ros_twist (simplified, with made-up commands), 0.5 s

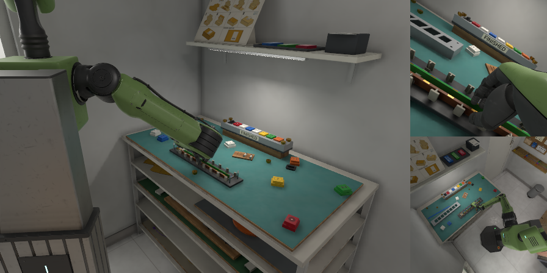R 379 -482 873, 19 -8 -98, 61 -77 18, 14, tips 15 33 125, 23 61 125, 6 63 126, -10 43 56. Base. Camera -734 -391 1483, 91 -9 -40, -9 -100 1

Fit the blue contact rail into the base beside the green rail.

twist: {linear: {x: 0.000, y: -0.001, z: 0.016}, angular: {x: -0.01, y: -0.01, z: 0.00}}
gripper: {position: 0.014}
thumb: {thumb_x: 0.000, thumb_y: 0.000, thumb_z: 0.000}
index: {index_x: 0.000, index_y: 0.000, index_z: 0.000}
middle: {middle_x: 0.000, middle_y: -0.007, middle_z: -0.001}
ring: {ring_x: 0.000, ring_y: -0.006, ring_z: 0.016}
cmd_vel: {linear: {x: 0.000, y: 0.000}, angular: {z: 0.000}}
